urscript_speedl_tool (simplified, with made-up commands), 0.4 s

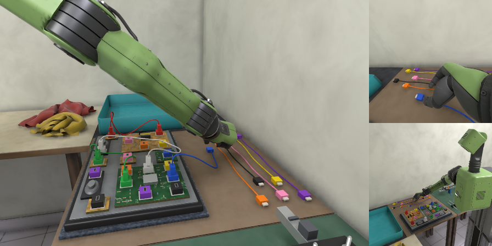R 89 298 703, -21 69 69, 97 6 23, 16, tips 15 25 125, 15 69 126, 6 43 74, -10 40 66. Base. Camera 359, 0 32 95, 100 1 0

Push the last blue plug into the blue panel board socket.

speedl(in_tool([-0.018, 0.000, 0.015, -0.05, 0.05, 0.11]), a=5)
rq_move(213)
set_thumb([0.000, 0.000, 0.000])
set_index([0.000, 0.000, 0.000])
set_middle([0.000, 0.000, 0.000])
set_ring([0.000, 0.000, 0.000])
set_base([0.000, 0.000, 0.000])
